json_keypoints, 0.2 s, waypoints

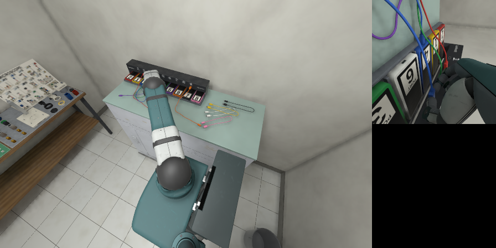R 581 -653 78, -6 -77 -63, 100 -7 0, 4, tips 18 34 106, 20 59 108, 7 45 61. Base. Head -66 55. Camera -31 107 784, 23 -52 -82, -91 -41 0
{"arm": {"points": [587.7, -560.6, 153.6, 569.3, -652.5, 77.7, 592.7, -654.1, 77.6], "thumb": [17.6, 33.8, 106.0], "index": [19.7, 59.5, 108.2], "middle": [6.8, 45.2, 61.4]}, "base": [0.0, 0.0, 0.000], "head": [-1.151, 0.959]}

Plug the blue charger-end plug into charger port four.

{"arm": {"points": [587.5, -565.2, 153.3, 571.2, -656.3, 76.2, 591.1, -657.9, 76.5], "thumb": [18.7, 41.9, 101.1], "index": [20.4, 51.2, 104.0], "middle": [6.8, 45.2, 62.6]}, "base": [-0.1, 0.0, 0.000]}
